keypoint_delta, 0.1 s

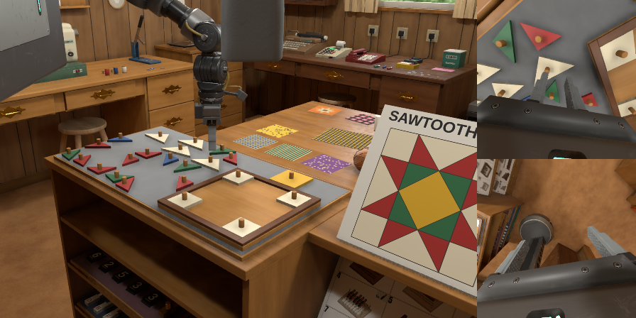R 3 16 223, 0 100 0, 3 0 -100, 110. L -71 434 1199, 0 100 0, 6 0 -100, 32. Base. Camera 1318, 0 37 93, 100 0 0

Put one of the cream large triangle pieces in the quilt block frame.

R500500500 L460500546490499500508499500 B500500500
